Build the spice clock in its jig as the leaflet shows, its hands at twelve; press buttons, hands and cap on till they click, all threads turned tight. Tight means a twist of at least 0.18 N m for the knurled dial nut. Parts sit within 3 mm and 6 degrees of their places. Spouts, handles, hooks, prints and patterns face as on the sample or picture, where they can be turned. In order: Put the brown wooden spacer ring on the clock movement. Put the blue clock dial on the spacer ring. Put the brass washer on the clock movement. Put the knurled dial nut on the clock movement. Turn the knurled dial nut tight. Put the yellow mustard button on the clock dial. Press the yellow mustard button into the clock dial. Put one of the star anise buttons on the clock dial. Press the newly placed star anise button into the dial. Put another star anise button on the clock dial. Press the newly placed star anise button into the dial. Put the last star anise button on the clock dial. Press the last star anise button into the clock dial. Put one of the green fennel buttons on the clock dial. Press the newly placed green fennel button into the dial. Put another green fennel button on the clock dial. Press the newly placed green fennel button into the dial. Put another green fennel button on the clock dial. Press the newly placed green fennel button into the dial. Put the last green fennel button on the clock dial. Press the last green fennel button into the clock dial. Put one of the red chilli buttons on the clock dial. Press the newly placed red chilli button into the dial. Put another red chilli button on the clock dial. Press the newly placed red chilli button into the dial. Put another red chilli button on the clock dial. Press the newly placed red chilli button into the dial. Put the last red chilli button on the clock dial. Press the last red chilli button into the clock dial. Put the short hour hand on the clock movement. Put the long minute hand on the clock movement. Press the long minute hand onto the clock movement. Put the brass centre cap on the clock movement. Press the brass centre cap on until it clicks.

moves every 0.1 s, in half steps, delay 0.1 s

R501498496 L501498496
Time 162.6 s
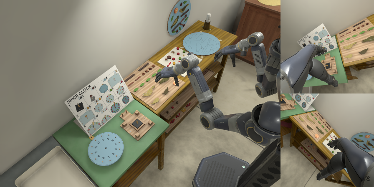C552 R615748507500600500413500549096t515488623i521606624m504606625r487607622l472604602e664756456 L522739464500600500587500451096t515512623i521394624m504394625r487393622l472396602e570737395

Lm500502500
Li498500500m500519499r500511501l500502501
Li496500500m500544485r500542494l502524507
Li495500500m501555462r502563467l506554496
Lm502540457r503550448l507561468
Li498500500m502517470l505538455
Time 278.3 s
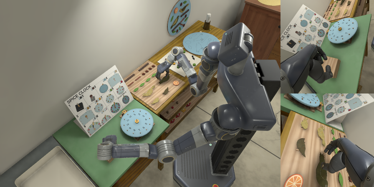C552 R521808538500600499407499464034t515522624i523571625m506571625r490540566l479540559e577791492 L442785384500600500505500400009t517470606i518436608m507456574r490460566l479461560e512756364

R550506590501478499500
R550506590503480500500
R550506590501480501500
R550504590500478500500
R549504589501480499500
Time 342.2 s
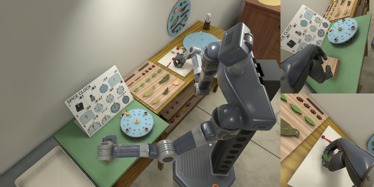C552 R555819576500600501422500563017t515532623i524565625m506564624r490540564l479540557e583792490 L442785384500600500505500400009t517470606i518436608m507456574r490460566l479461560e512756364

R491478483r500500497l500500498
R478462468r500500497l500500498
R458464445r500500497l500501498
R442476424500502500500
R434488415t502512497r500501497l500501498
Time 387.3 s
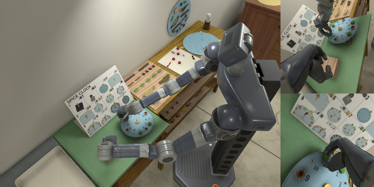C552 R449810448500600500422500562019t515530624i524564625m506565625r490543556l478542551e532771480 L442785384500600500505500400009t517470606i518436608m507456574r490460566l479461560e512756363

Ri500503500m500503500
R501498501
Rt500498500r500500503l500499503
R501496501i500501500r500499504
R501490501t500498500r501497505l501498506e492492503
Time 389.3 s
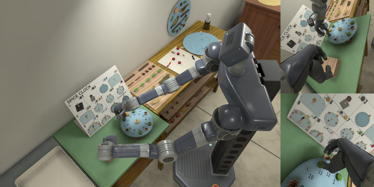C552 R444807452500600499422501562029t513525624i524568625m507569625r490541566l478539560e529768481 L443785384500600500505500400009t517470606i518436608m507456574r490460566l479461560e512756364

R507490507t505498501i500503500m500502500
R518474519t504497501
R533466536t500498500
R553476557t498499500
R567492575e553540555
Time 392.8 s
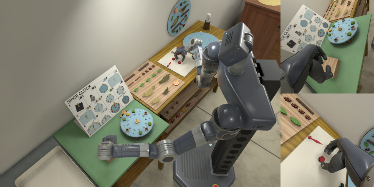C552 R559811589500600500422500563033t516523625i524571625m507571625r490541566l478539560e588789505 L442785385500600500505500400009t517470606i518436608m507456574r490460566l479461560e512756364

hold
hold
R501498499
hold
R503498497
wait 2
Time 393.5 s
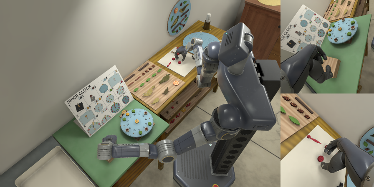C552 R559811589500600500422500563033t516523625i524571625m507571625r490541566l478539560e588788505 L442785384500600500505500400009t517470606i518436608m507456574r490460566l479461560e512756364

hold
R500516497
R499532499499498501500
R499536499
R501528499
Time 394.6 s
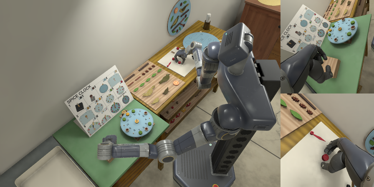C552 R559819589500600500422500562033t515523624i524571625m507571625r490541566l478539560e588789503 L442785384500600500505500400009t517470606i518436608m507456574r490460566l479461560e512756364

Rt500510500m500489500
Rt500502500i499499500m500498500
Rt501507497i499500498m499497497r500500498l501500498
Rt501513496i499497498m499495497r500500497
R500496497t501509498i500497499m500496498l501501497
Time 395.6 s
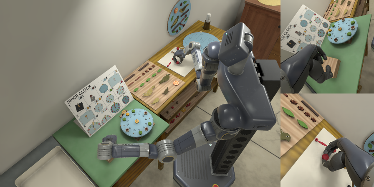C552 R553813580500600500423500563018t515531624i524564625m506564625r490540561l479540555e587791498 L442785384500600500505500400009t517470606i518436608m507456574r490460566l479461560e512756364

R444490410500504500500t500510497i499496499l500501498
R444492410500506500500t500511497m500494498r500501498l500501498
R444494410500506500500t500512497i499495499
R444494410499506501500m500493498r500501498l500501499
R443492412499506501500r499501499l500501499
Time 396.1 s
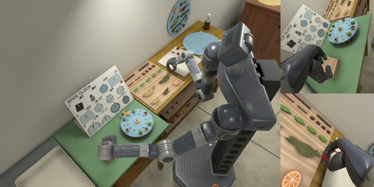C552 R536811555500600500426500567017t515532624i524564625m506564625r490541557l479541552e587793479 L442785384500600500505500400009t517470606i518436608m507456574r490460566l479461560e512756364

R443492412500506500500
R446494412500506500500
R446494412499504501500r500502499
R444494413499504501500
R444492413499506501500e509500505
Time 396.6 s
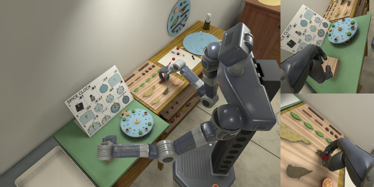C552 R520809531500600500430500571017t515532624i524564625m507564625r490543556l478542551e592792468 L442785384500600500505500400009t517470606i518436608m507456574r490460566l479461560e512756364

R444494410499506499500e501502520
R444494413499506499500e493504540
R444494413499506501500e481506562
R444492413499506501500e465506579
R444492410499506501500e440500592
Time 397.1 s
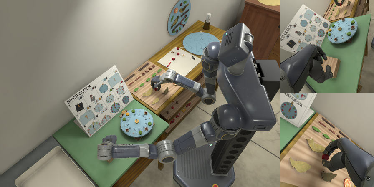C552 R504807506500600500434500575017t515532624i524564625m507564625r490543556l478542551e592793475 L442786384500600500505500400009t517470606i518436608m507456574r490460566l479461560e512756364

R444494413500506500500e417490592
R444494413499506499500
R444492410497506500500
R444492410499506501500
R446492412499506501500
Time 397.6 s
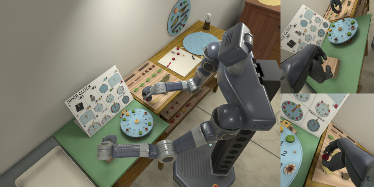C552 R488806482500600501438500579017t515532624i524564625m507564625r490543556l478542551e569789496 L442785384500600500505500400009t517470606i518436608m507456574r490460566l479461560e512756364

R449494417
R459498432499502501500
R471502452
R488502475
R498500493
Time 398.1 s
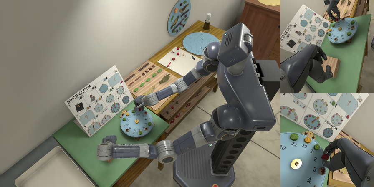C552 R476805463500600501441499581017t515532624i524564625m507564625r490543556l478542551e548782492 L442786384500600500505500400009t517470606i518436608m507456574r490460566l479461560e512756364

hold
hold
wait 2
R503500503
R502500504t499511497
hold
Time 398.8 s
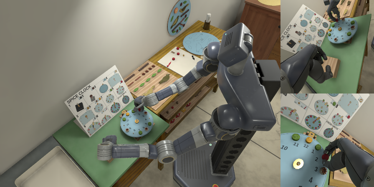C552 R476805463499600500441500580017t515532624i524564625m507564625r490543556l478542551e547782491 L442785384500600500505500400009t517470606i518436608m507456574r490460566l479461560e512756363

hold
hold
R501506501499500499500
R499512501
R499514501
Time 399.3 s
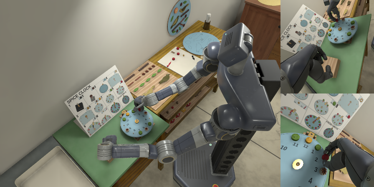C552 R476806464500600500440500580017t514532624i524563625m507564625r490543556l478542551e548782491 L442785384500600500505500400009t517470606i518436608m507456574r490460566l479461560e512756363

R501514501
R503512500
R503508500t501509498i499497499m500494498
Rt500503499i500499499m500498499
Rt500499500i500501500m500501500
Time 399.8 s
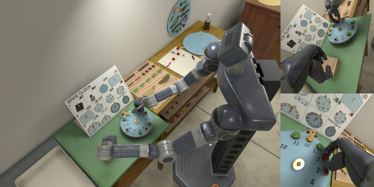C552 R476810464500600500441500580017t514532624i524563625m507564625r490543556l478542551e549782491 L442785384500600500505500400009t517470606i518436608m507456574r490460566l479461560e512756363

R501498501500500500500t500498500i500502500m500502500
Rt500497500i500503500m500503500
Rt500497500i500503500m500503500
Rt500497500r500499501l500500501
Rt501498500r500498503l500499504
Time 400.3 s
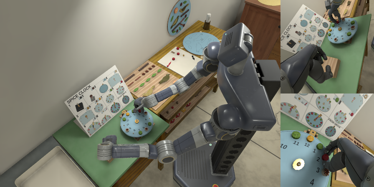C552 R476810464500600500441500580024t513528624i524567625m507568626r490543556l478542551e549782491 L442785384500600500505500400009t517470606i518436608m507456574r490460566l479461560e512756363

R503498500t501498500r500498506l500499503
R503490500r500500505l501498505e490494505
R501484501r500499503l500500503
R499480507r500500502l500500503
R495480512t501500500i500501500r500500502
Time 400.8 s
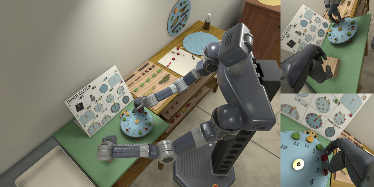C552 R476808464500600500440500580028t514526624i524568625m507569626r490542562l478540556e548782492 L442785384500600500505500400009t517470606i518436608m507456574r490460566l479461560e512756363

R488488522r500500502
R484500529r500500502l501500501
R489512520
R499520507r500499501
R503524503r500499501l500499501
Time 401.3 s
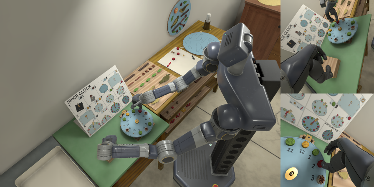C552 R473806469500600500440501580028t515525624i524569625m507569626r490541565l479540558e547781494 L442785384500600500505500400009t517470606i518436608m507456574r490460566l479461560e512756364

R504530501
R503530503t501500501
hold
hold
Rt502499502
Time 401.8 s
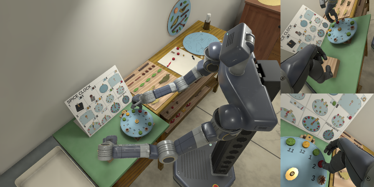C552 R472807468500600498440501580028t514525623i524569625m507569626r490540566l478539559e547781494 L443785384500600500505500400009t517470606i518436608m507456574r490460566l479461560e512756364

R506526503
R506508503t503500502
R507492507t503497502i500502501m500502500
R516486523t502496501
R530484547t500497500i500502500e532510524
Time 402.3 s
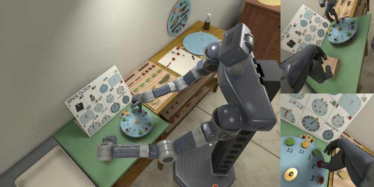C552 R473806469501600499441502580030t516525625i524569625m507569626r490540566l478539559e547781494 L442786384500600500505500400009t517470606i518436608m507456574r490460566l479461560e512756364

R545492569501498501500t499499499e556520530
R553500584501496501500t499500499e576528524
R553504590500494500500
R552504591500494500500
R552504591501494499500
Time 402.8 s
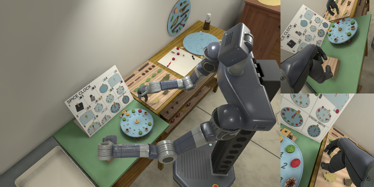C552 R484805488500600499438501579034t516522625i524571625m507571626r490540566l478539559e564787499 L442785384500600500505500400009t517470606i518436608m507456574r490460566l479461560e512756364

R553504593503496500500
R553504593501496501500
R555504591500494500500
R555506591501494499500
R553506593501494499500
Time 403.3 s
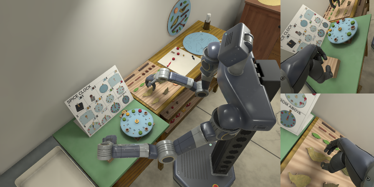C552 R498806514500600499434501575034t516522625i524571625m507571626r490540566l478539559e584793489 L442785384500600500505500400009t517470606i518436608m507456574r490460566l479461560e512756363

R552504591500494500500
R553504590500494500500
R555506591501494501500
R555506591503494500500
R553504590501494499500
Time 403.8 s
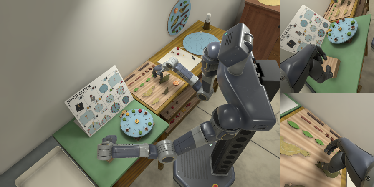C552 R512808539500600499430501572034t516522625i524571625m507571626r490540566l478539559e588793483 L442785384500600500505500400009t517470606i518436608m507456574r490460566l479461560e512756363

R552504591500494500500e502496542
R553504593500494500500e508492548
R555504591500496500500e506490549
R553502590500496500500e506490552
R552504589501494501500e509488558
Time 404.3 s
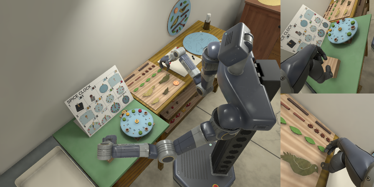C552 R527809565500600499426501568034t516522625i524571625m507571626r490540566l478539559e588792493 L442785384500600500505500400009t517470606i518436608m507456574r490460566l479461560e512756364

R553504590501494501500e511482559
R553502590501494499500
R552502589
R550504584501498501500
R541502568501498501500
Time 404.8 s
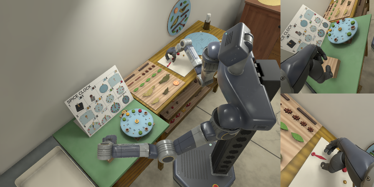C552 R541810590501600499423501564034t516522625i524571625m507571626r490540566l478539559e591786510 L442785384500600500505500400009t517470606i518436608m507456574r490460566l479461560e512756364

R529500548
R517500526
hold
hold
hold
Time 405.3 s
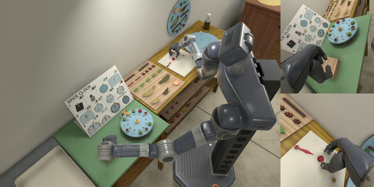C552 R548811602500600500422500563034t516522625i524571625m507571626r490540566l478539559e593782518 L442785385500600500505500400009t517470606i518436608m507456574r490460566l479461560e512756364

hold
hold
R501498496
R501498496500498500500
R501498496
hold
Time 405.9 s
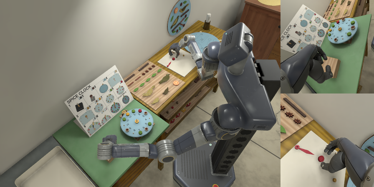C552 R548811601500600500422500563034t516522625i524571625m507571626r490540566l478539559e593782517 L442785384500600500505500400009t517470606i518436608m507456574r490460566l479461560e512756364

hold
hold
R501514499
R500528500
R500532500
R501528499
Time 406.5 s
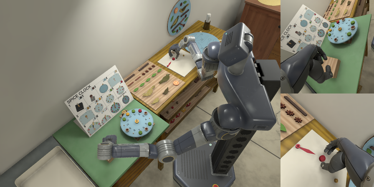C552 R547814601500600500422501562034t516522625i524571625m507571626r490540566l478539559e592783517 L442785384500600500505500400009t517470606i518436608m507456574r490460566l479461560e512756364

R503518497
R501506499501502501500
hold
hold
Rt499506500i500496500m500495500
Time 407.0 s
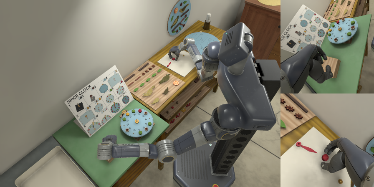C552 R547819601500600500422500563034t516522625i524571625m507571626r490540566l478539559e592783515 L442785384500600500505500400009t517470606i518436608m507456574r490460566l479461560e512756364

Rt499512500i500488500m500489500
Rt500505499i499498500m500497499
Rt500503500i500498500m500497500
Rt500503499i500498500m500497499
Rt501508498i500494499m499494499r500500499l501500499
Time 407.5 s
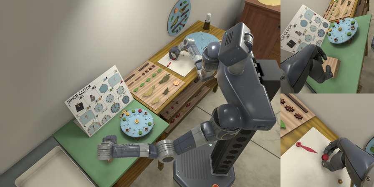C552 R547819601500600500422500563021t515529625i524565625m507565626r490540566l478539559e592783515 L442785384500600500505500400009t517470606i518436608m507456574r490460566l479461560e512756364

Rt501510498i499494499m499494498r500500497l501500497
Rt501510498
R501496496t501511497m500495498r500500497l501500497
R497478483500498500500r500500497
R490462464500496500500t500510497i499495498l500500498
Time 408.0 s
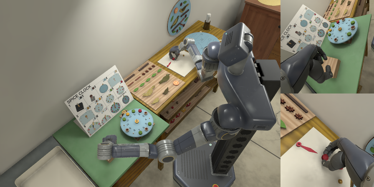C552 R547818601500600500422500563017t515531624i524563626m506563626r490540562l479539556e592784515 L442785384500600500505500400009t517470606i518436608m507456574r490460566l479461560e512756364

R479464434500496500500m500494498r500500497l500500498
R470476409500494500500
R465486399500492500500t501511497r500501497l500501498
R465490399499490501500t501513496i499494498m500494497
R465490399497488500500t501514496m500493497l500501498
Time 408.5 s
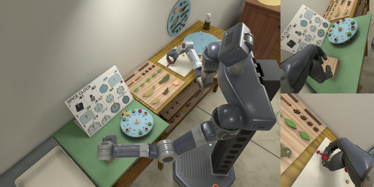C552 R539811580500600501419500558017t515531624i524563625m506563626r490540558l479540553e590789503 L442785384500600500505500400009t517470606i518436608m507456574r490460566l479461560e512756364

R466492398499488499500i499493498r500501499l500501499
R466492398500490500500l500501499
R465492399499490501500r499501499l500501499
R465490399499488501500r499501499
R465492399500488500500
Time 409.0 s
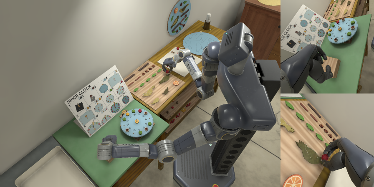C552 R529809552500600500413499549017t515531624i524563625m506563625r490542556l478541551e588793484 L442785384500600500505500400009t517470606i518436608m507456574r490460566l479461560e512756364

R465492399499490499500
R465492399499490499500
R465492399500488500500
R466492401499488501500
R466492401499490501500
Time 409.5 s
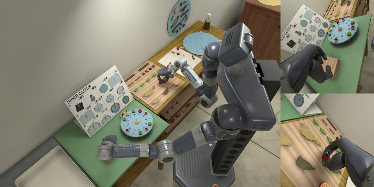C552 R519807524500600500408500540017t515531624i524563625m506563625r490542556l478542551e590792468 L442785384500600500505500400009t517470606i518436608m507456574r490460566l479461560e512756364

R465492399500490500500e517492470
R465490399500488500500
R466490401499488501500
R466492401499488501500
R466492401500490500500
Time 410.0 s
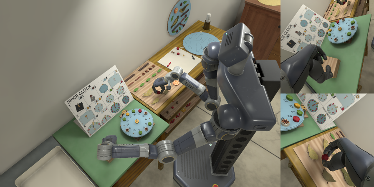C552 R509804496500600500405500530017t515531624i524563625m506563625r490542556l478542551e595790460 L442785384500600500505500400009t517470606i518436608m507456574r490460566l479461560e512756364

R465492399499490499500e491512551
R464492401497490500500e471516585
R468494408499490501500e446512635
R473496412500490500500e414498658
R473496412499492499500
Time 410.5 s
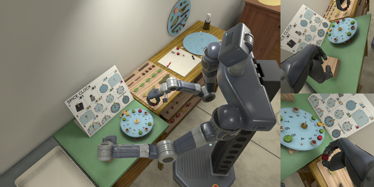C552 R499803469500600501402500521017t515531624i524563625m506563625r490542556l478542551e590793480 L442786384500600500505500400009t517470606i518436608m507456574r490460566l479461560e512756364

R467494406497492500500
R471504419
R482516443499496501500
R495516470t500514496i499494499r500501500
R500506492t500512497i499495499
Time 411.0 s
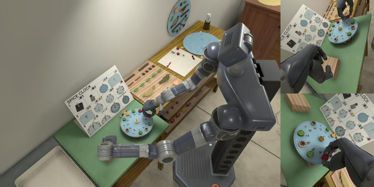C552 R492805449500600501401500515017t515531624i524563625m506563625r490542556l478542551e566788498 L442786384500600500505500400009t517470606i518436608m507456574r490460566l479461560e512756364

Rt500510497i499496499m500494498
hold
hold
R503500500
R503502500
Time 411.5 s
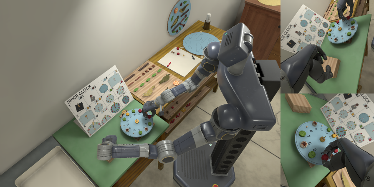C552 R492805449500600500401500515017t514531624i524563625m507563626r490543556l478542551e566788497 L442785384500600500505500400009t517470606i518436608m507456574r490460566l479461560e512756363

R504506501
R503512503
R501516501499500499500
R501514501
R501510501
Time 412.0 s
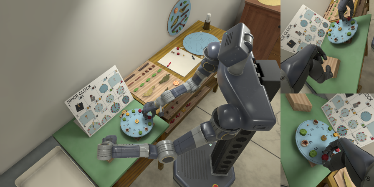C552 R492808449501600500401501515017t514531624i524563625m507563626r490543556l478542551e568789497 L442785384500600500505500400009t517470606i518436608m507456574r490460566l479461560e512756364

R503508500t500507498i500497499m500496498
Rt500502500i500499500m500499500
Rt500499500i500501500m500501500
Rt500498500i500503500m500502500
Rt500497500i500504500m500504500
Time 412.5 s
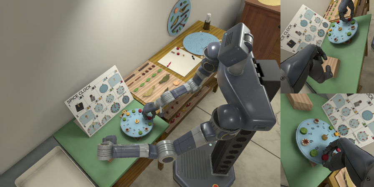C552 R492810449501600500401501515020t514529625i524564626m507564626r490543556l478542551e569789496 L442785384500600500505500400009t517470606i518436608m507456574r490460566l479461560e512756364

Rt500496500i500504500m500504500
Rm500504500r500499501l500499501
Rt501498500m500502500r500498504
Rr500499503l501498505
Rr500499507l501499504
